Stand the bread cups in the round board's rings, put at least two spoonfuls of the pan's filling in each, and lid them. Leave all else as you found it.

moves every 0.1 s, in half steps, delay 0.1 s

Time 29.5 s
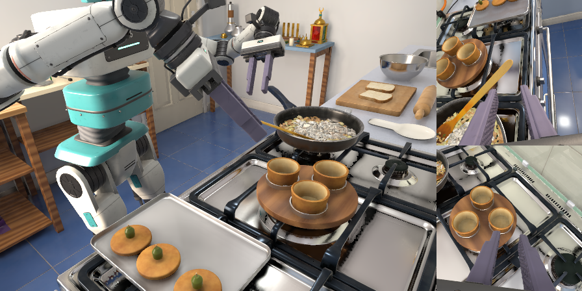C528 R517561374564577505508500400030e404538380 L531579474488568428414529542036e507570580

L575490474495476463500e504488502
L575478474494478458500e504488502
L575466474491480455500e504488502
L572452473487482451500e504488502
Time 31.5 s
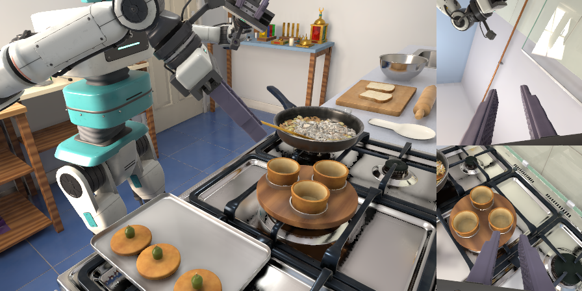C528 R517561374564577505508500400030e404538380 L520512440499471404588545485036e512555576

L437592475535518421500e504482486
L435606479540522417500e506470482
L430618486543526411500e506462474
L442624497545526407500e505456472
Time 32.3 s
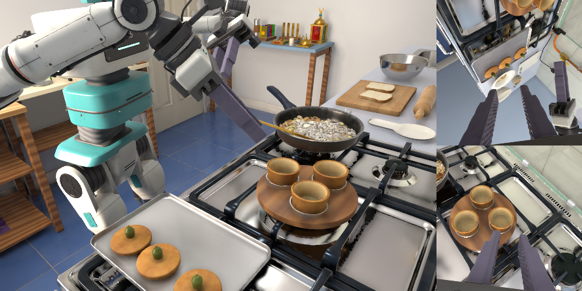C528 R517561374564577505508500400030e404538380 L502561438485560421560442445036e514539565

L578560546544506421500e496454477
L588538549543502427500e495458475
L594520549540498432500e494462474
L591504549536494438500e495470478
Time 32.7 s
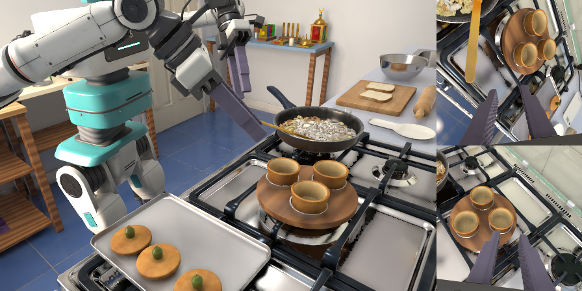C528 R517561374564577505508500400030e404538380 L521571449523580444524440424036e513530560

L585492548533492443500e495476478
L576484543531492450500e494480481
L569476541528492456500e494484481
L559468536523490459500e496486485
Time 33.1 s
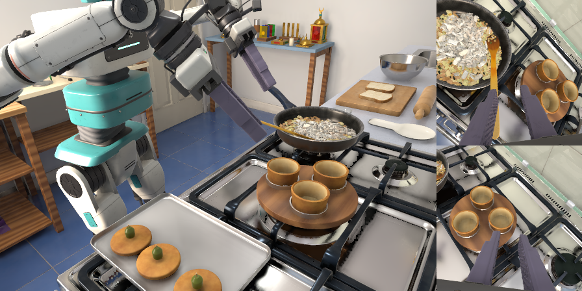C528 R517562374564577505508500400030e404538380 L538567459556575464507453412036e512526556

L550466534519490463500e495484488
L540466529515492469500e497490490
L532468525513492476500e497492490
L524472519512492480500e497492490
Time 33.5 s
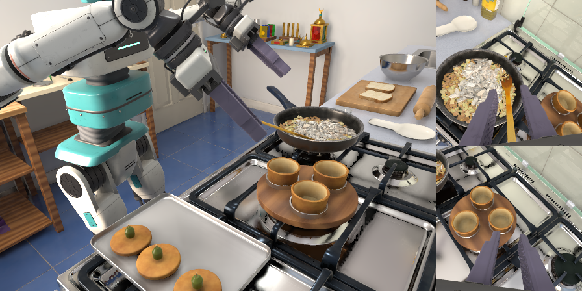C528 R517561374564577505508500400030e404538380 L547561465573564476503462408036e511524555

L519476516509494482500e498496491
L512482511505496488500e499496496
L507492505503498495500
L503496503
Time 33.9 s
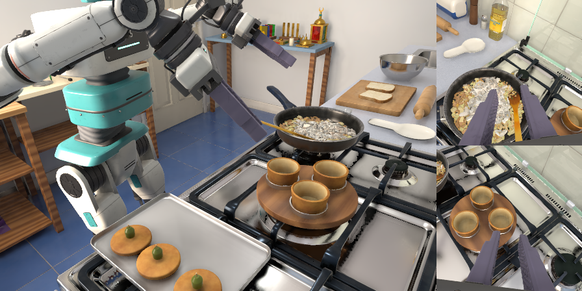C528 R517561374564577505508500400030e404537380 L550556468581556483503467406036e511522553

hold
L500500500499500498500
hold
hold
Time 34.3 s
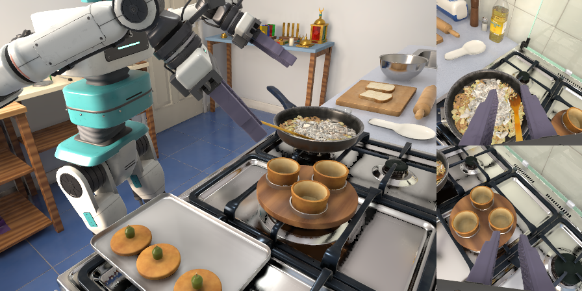C528 R517561374564577505508500400030e404538380 L550556468581556482502467406036e511522553

L494520492
L487548482
L481574471
L476590465
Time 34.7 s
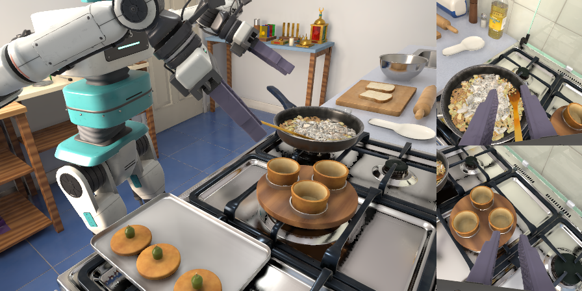C528 R517561374564577505508500400030e404538380 L548565464581556483503467406036e511527549

L472598464
L472596464
L478574471e492532462
L487548482
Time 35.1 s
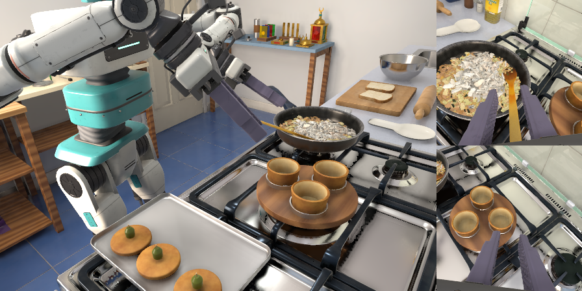C528 R517561374564577505508500400030e404538380 L542585457581556483503467406036e510536539

L492524491500502500500
hold
hold
hold
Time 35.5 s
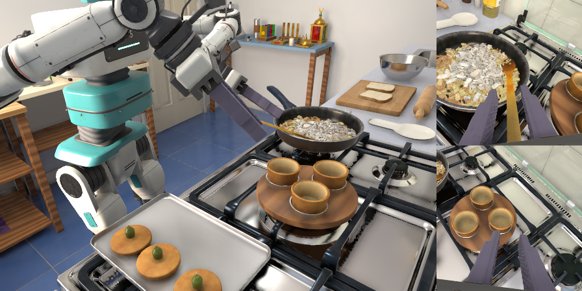C528 R517561374564577505508500400030e404538380 L541588456581555482502467406036e510538538

L495514494
L491530489
L488538486
L488534489
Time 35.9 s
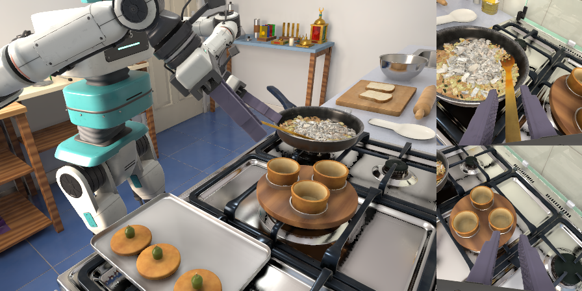C528 R517561374564577505508500400030e404538380 L540593454581556482502467406036e509541536

L489528491501500502500
L494520492
L497512497
hold
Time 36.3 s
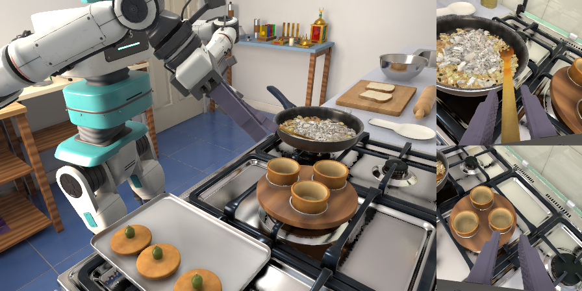C528 R517561374564577505508500400030e404538380 L538598452581556483502468405036e508543533

L500500500
L500500500500500500464
hold
hold
hold
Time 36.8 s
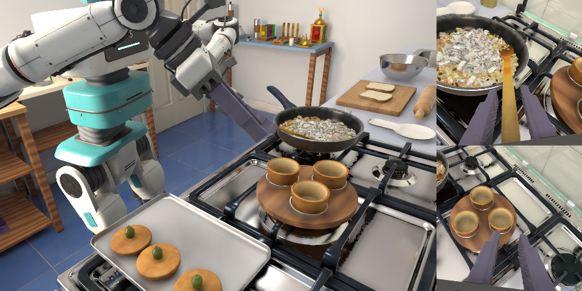C528 R517561374564577505508500400030e404538380 L538598452581556483502468405024e508544533

hold
hold
hold
hold
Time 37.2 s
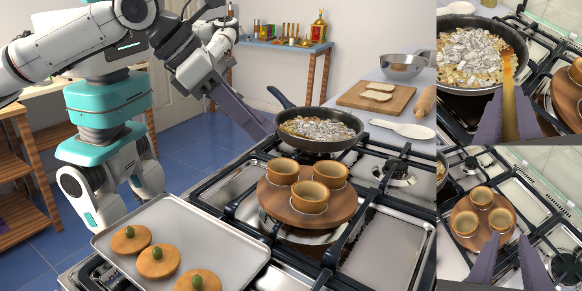C528 R517561374564577505508500400030e404538380 L538598452581556483502468405017e508544533

hold
L500472500
L497444503
L490426519504506505500
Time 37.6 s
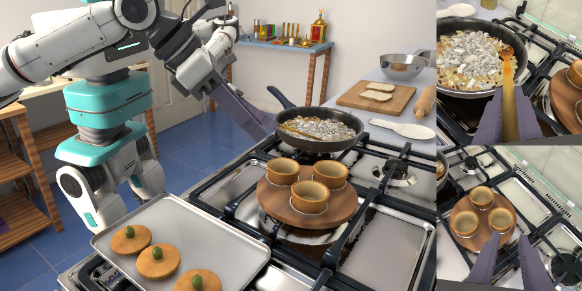C528 R517561374564577505508500400030e404538380 L538592452581556482502467405017e508541534

L483422538511512509500
L474428562517518517500
L465440579524522522500e514448582
L464446588526526525500e508452587
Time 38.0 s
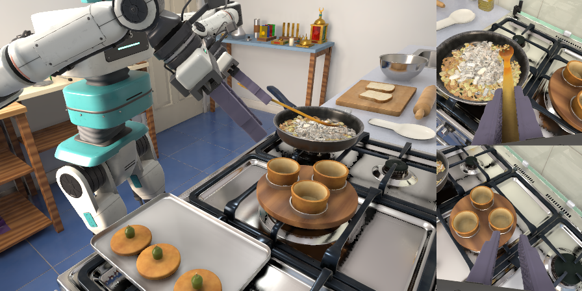C528 R517561374564577505508500400030e404538380 L533577465571567480493478403017e512530549

L466446587528528526500e503458587
L467446585528528526500e496462579
L472448581528528526500
L479460562522522520500
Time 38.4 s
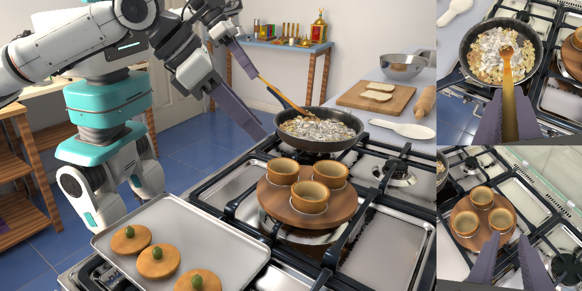C528 R517561374564577505508500400030e404538380 L526566481555581481477493403017e512523563

L487474540516514513500
L494488518508506506500
L498496504503502503500
hold
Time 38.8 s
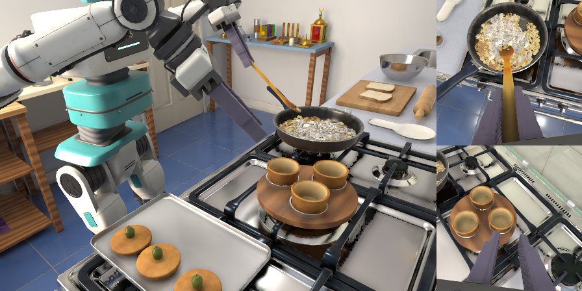C528 R517561374564577505508500400030e404538380 L524561489546588484468500405017e511520570

hold
hold
hold
L502502499
hold
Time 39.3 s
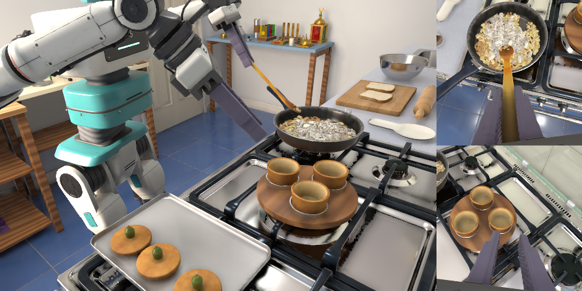C528 R517561374564577505508500400030e404538380 L524561488546588484468500405017e511520570

hold
hold
L500526500
L501552502500500497500
L508562501
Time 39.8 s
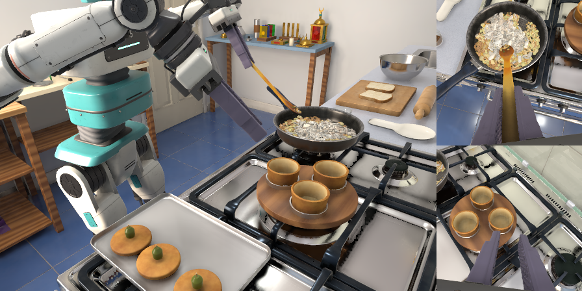C528 R517561374564577505508500400030e404538380 L524565488546588484468500405017e512523570

L513560497
L525548492
L535534489499500498500
L541520486499500498500
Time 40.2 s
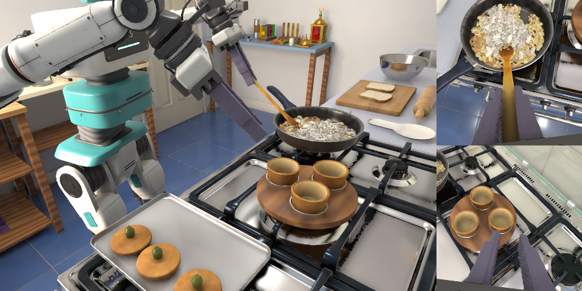C528 R517561374564577505508500400030e404538380 L528577487547587484468500405017e513528570

L545512485499500498500
L547508484499500496500
L544508487498500494500
L523522493494500484500
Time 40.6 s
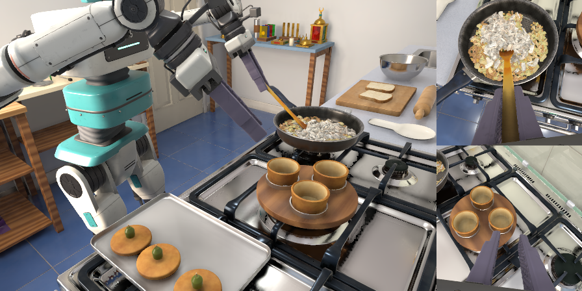C528 R517561374564577505508500400030e404538380 L538580484549586484468500405017e513531569

L500538500491500471500
L485546504489500465500e501522507
L484546506489500468500
L488544505490500469500
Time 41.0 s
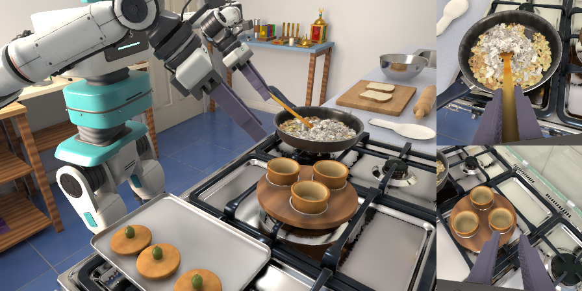C528 R517561374564577505508500400030e404538380 L538588484565573478468500405017e514536571

L490538503490500469500
L490522501490500472500
L491502502492500475500
L491478502494500481500
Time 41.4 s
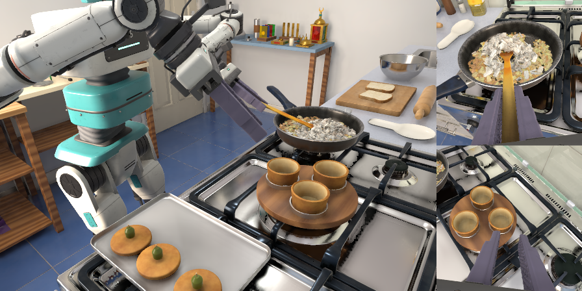C528 R517561374564577505508500400030e404538380 L535594485579555473468500405017e514543569

L491462502495500488500
L493458504
L495464504
L497480500
